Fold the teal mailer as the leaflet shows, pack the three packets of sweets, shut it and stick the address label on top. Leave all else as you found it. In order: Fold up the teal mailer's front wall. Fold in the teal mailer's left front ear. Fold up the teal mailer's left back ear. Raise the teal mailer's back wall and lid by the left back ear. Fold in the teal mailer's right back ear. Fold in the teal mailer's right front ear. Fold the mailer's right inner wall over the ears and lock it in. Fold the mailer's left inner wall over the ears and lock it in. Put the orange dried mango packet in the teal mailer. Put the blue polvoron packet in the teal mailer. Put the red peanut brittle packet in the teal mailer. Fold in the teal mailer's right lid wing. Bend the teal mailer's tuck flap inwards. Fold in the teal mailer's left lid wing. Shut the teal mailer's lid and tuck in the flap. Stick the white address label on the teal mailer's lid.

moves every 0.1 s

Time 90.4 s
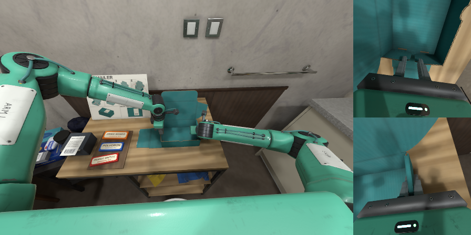C548 R534657365497579561600500505009e622603306 L478645353500600504501504400029e403542323

R499509499501500500500 L497486498499497499500e495489496
R499505499 L488479493498483495500e477485488
R499501499500500500500 L477478486496469491470e460489480
L468482485495462490500e452496475
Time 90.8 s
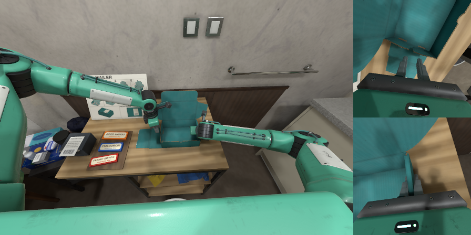C548 R533657363497579561600500505009e622603305 L471637348508600501532499405013e394537316

L466488489494462490500e456498474
L463496495493461491500
L461503499491460492500e458518473
R501500499500500501500 L459508502490460493500e458526471
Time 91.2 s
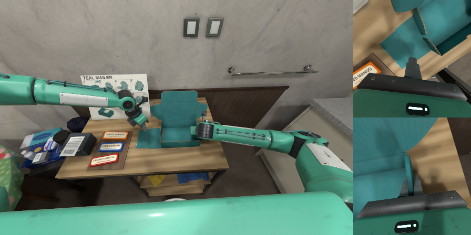C548 R533657363497579561600500506009e623603305 L455636346521598499579482441000e375539304

R501500500500500503500 L458510504491461493500
R501500500500500506500 L459511504491462493500
R502500499500500508500 L462511504492464494500
R502500499500500507500 L474517504494473496500
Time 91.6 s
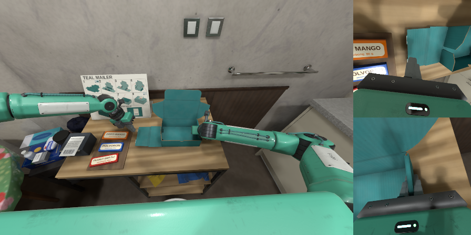C548 R534657363490579560600508505009e626603302 L438641348531595501595469493000e361547291

R502500499500500506500 L487523503496482497500
R501500500500500504500 L499529501498491499500e501521504
R501500500500500502500 L507530500500497500500
R501500500500500501500 L512514500500500501500
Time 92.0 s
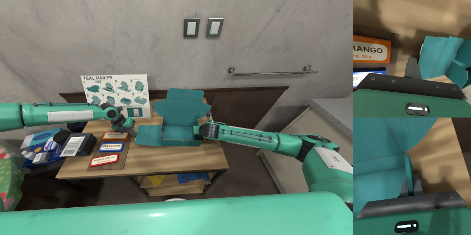C548 R534657363487579560599513506009e628603300 L438654349533595502594467506000e360556291

R501500499 L513496500
R500500499500500499500 L511485500
R498500499500500497500 L509485499501500499500
R497500499500500495500 L511489500501500497500
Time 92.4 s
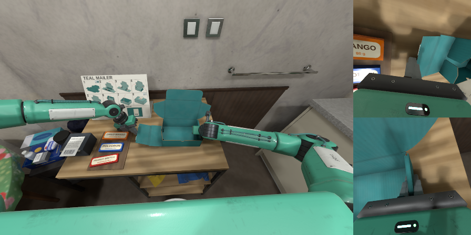C548 R535657364490579560600508505009e627603301 L442648350532595502594467506000e361554293

R496500499500500495500 L513493500500500495500
R496500499500500495500e491500510 L514496499
R497500499500500496500e492500509 L515499499500500498500
R497502499500500498500e495501505 L515498501502500498500e507499508
